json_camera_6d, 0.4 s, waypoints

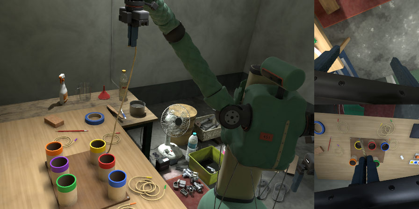R -93 -231 994, -9 88 46, 73 37 -58, 5. L 492 268 835, -9 88 46, 99 11 0, 110. Camera 833, 9 -88 -46
{"right": {"position": [-0.093, -0.231, 0.994], "rotation": [0.680, -0.281, 0.677, 0.727, 0.375, -0.575], "gripper": 0.005}, "left": {"position": [0.492, 0.268, 0.835], "rotation": [0.051, -0.458, 0.888, 0.994, 0.107, -0.001], "gripper": 0.110}}

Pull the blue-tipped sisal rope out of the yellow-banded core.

{"right": {"position": [-0.092, -0.243, 0.988], "rotation": [0.680, -0.281, 0.677, 0.727, 0.376, -0.575], "gripper": 0.000}, "left": {"position": [0.493, 0.268, 0.835], "rotation": [0.050, -0.458, 0.888, 0.994, 0.107, -0.001], "gripper": 0.110}}
